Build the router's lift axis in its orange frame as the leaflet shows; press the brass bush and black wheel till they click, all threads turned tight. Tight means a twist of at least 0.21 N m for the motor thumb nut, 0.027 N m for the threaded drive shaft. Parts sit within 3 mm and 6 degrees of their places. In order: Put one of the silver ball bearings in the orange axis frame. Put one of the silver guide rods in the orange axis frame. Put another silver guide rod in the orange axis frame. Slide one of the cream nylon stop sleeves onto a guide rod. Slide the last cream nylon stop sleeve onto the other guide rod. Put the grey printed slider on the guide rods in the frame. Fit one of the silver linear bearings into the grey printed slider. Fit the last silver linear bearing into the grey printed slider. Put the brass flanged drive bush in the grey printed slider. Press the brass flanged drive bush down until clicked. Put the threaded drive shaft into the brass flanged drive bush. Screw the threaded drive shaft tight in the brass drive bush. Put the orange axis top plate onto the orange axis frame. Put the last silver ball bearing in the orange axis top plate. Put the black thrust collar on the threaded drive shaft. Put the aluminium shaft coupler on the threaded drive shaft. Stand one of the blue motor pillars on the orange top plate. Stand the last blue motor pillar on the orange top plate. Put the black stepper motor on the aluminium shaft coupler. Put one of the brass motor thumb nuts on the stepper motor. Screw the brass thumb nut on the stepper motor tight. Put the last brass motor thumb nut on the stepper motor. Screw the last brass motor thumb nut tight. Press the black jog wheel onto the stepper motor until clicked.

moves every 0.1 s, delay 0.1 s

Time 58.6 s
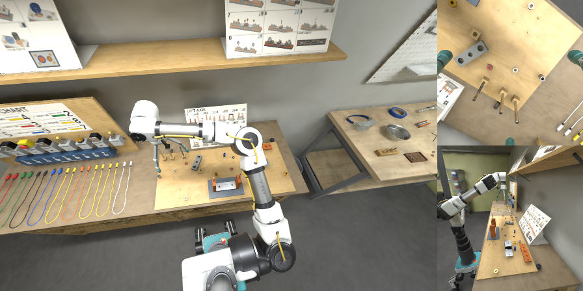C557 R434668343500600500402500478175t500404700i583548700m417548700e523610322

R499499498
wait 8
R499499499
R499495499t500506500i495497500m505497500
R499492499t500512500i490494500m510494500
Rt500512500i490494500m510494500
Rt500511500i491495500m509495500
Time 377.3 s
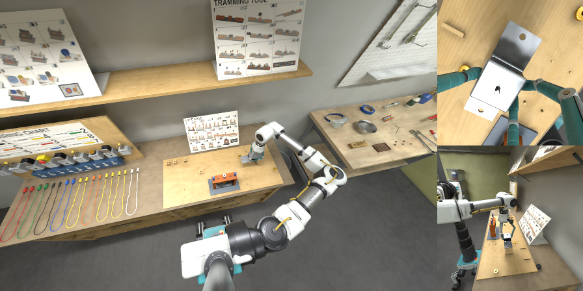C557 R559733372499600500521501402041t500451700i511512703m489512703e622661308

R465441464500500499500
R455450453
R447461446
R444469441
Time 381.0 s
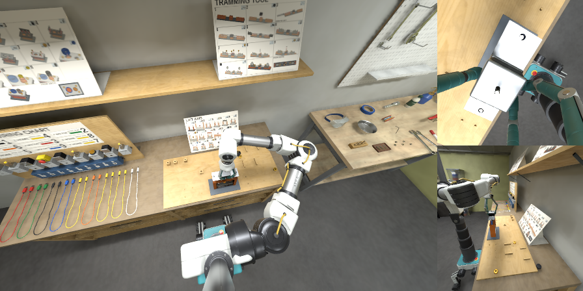C557 R509710330501600498519498402041t500451700i511512703m489512703e595651335

R500501498500500499500
R500504498
hold
hold
R499498498
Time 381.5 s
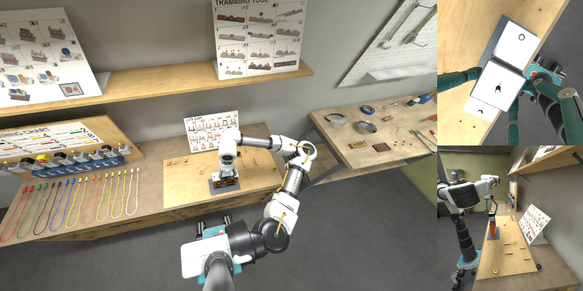C557 R509711330501600498519498402041t500451700i511512703m489512703e595652335

hold
hold
Rt500501500i507504500m493504500
Rt500475499i512507500m488507500
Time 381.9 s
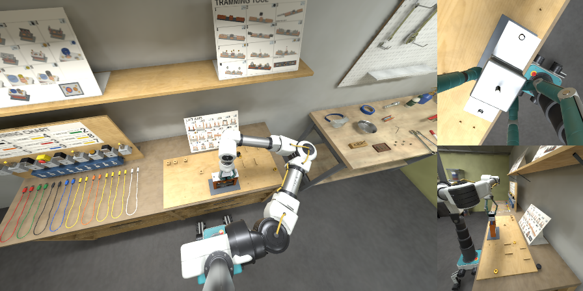C557 R509711330501600498519498402042t500451700i511512703m489512703e595652335

Rt500472498i514508500m486508500
R499500499t500476497i508504499m492504499
Rt500503500i500497498m500497498
R499501499t500512501i497494497m503494497
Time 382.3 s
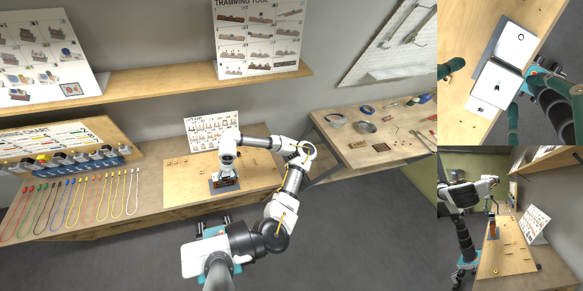C557 R509711330501600498519498402080t500422698i524519703m476519703e595652335

Rt500513502i497495498m503494498
hold
Rm500498499
Rt500501500
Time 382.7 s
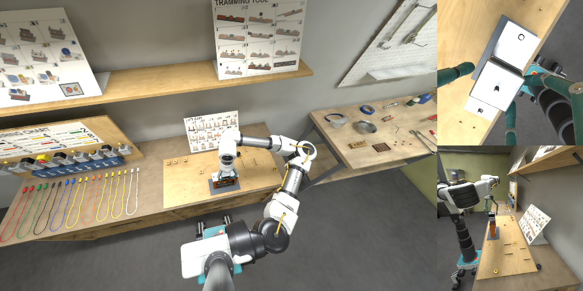C557 R509711330501600498519498402063t500437700i521513700m479513700e595652335

Ri500499499m501498498
hold
Rm501497499
Rm501498500
R499495499m500498501
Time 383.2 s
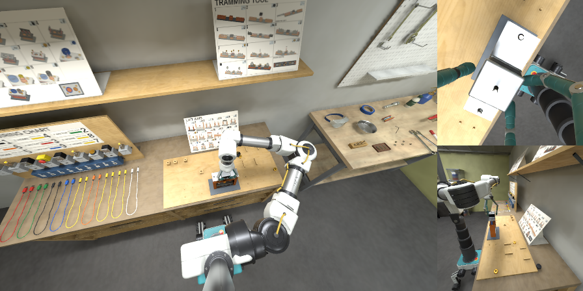C557 R509712330501600498519498402061t500438700i521512699m479512699e595652335

R499487499m500499502
R499478499m500499502
R499470499m501500501
R499470498
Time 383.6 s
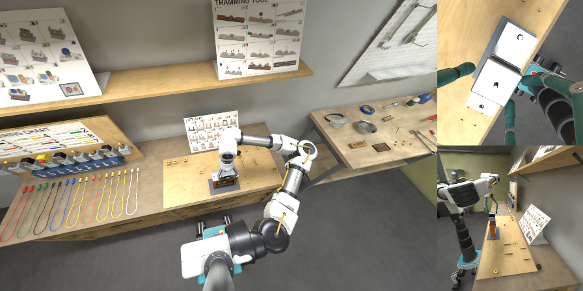C557 R509707330501600498519498402062t500438700i521512699m479512701e595650335

R499474499m501500498
R499483498m500500498
R499491499
hold
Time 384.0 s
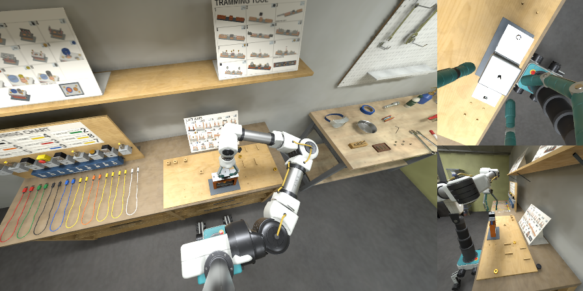C557 R509699330501600498519498402061t500438700i521512699m480512699e594647335

Rm499500500
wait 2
R506495501t500504499i503501500m497502500
R515493504t500510499e520498487
R532501510500501500500t500512500i502501500
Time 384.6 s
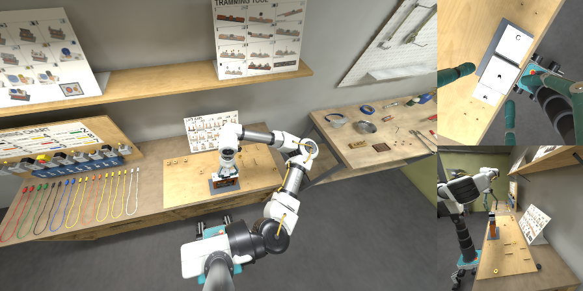C557 R510699330502600498519498402061t500439700i522513699m478512699e594646335

R547514514t500513500
R559526518t500512500
R565530521t500512500
R567531522501501500500t500512500
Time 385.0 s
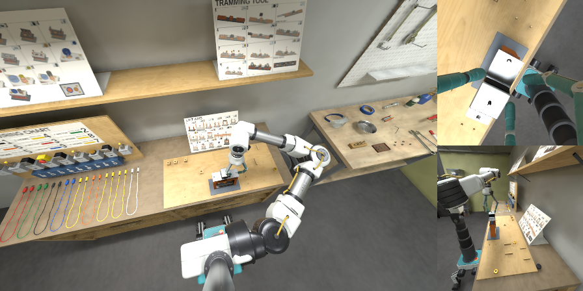C557 R523702335501600498518498402053t500456699i524513699m476514699e608650326

R567531522t500512500
R567531521t500503500i494497499m506497499
R567531521t500514496i478488493m522487493
R567531522t500503500i501501500m499500500
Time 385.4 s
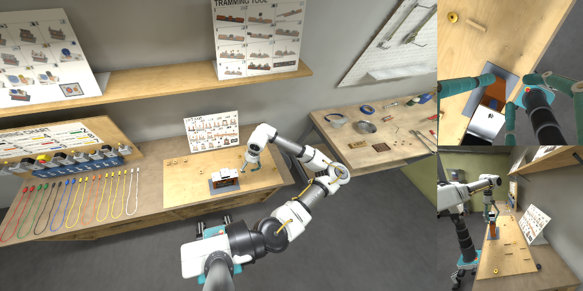C557 R545713343500600498517498402042t500469699i522513699m477513699e624656308

R567532522
R567532522501501500500
R567531522
R567531522
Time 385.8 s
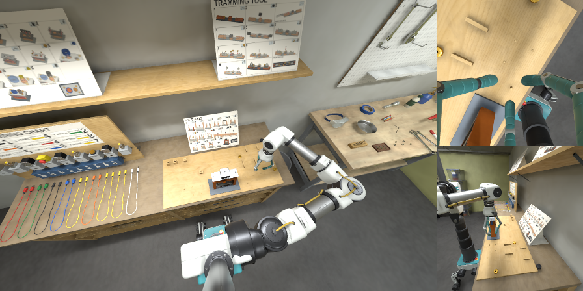C557 R568725351500600498517498402040t500473699i522513699m478513699e632658292

R567531522
R567532521
R564532520502501499500
R552535516
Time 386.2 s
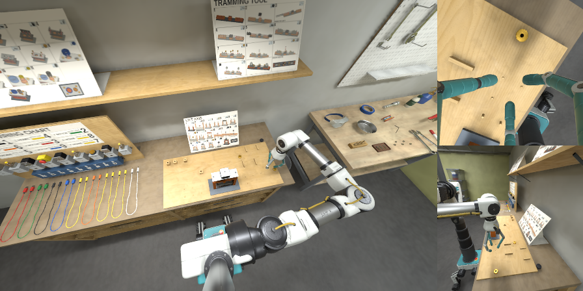C557 R590736359500600498517498401041t500473699i523514699m477513699e635658284

R537536512
R520532506
R509525503
R503514500
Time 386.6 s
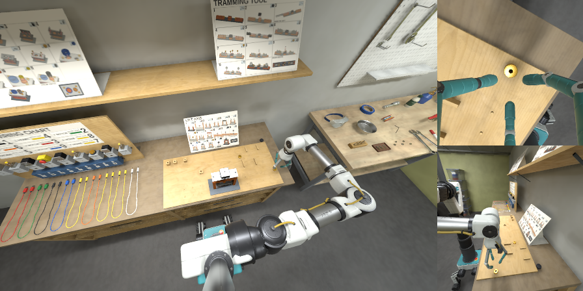C557 R605748364500600499516499401041t500473699i523514699m477513699e635659282

hold
hold
hold
hold
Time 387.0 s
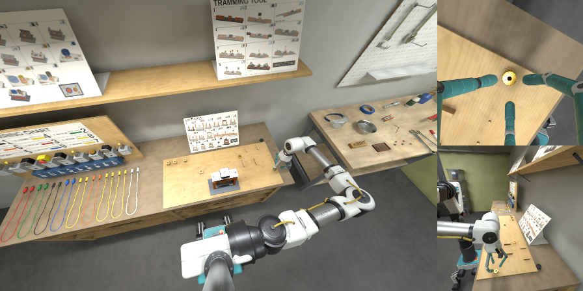C557 R606752365501600500516500401041t500473699i523514699m477513699e635660282

hold
R498498499
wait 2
R498507499
R499517499
R499526499
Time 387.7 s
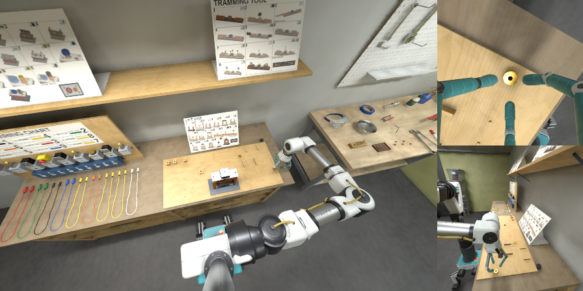C557 R606753365501600500516500401041t500473699i523514699m477513699e635660283

R499528499
R499525499
R499519499
R499512498
